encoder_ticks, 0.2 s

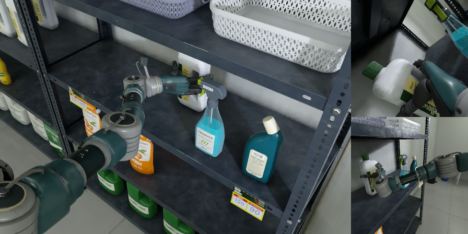R joints 72 -11 -92 30 -13 -76 -164, 820 19 160, 100 7 -1, 7 -100 -3, 96, tips 15 -29 113, 21 122 113, 4 122 115, -12 123 111, -29 119 90. Torso joints 683. Camera 14 -546 806, 58 47 -66, 63 -78 0
2863,1928,999,2391,1900,1188,183,96,15,-29,113,21,122,113,4,122,115,-12,123,111,-29,119,90,683

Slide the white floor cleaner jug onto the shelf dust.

2864,1896,1000,2319,1900,1228,189,96,15,-27,114,21,120,114,4,120,116,-12,123,111,-28,119,91,683
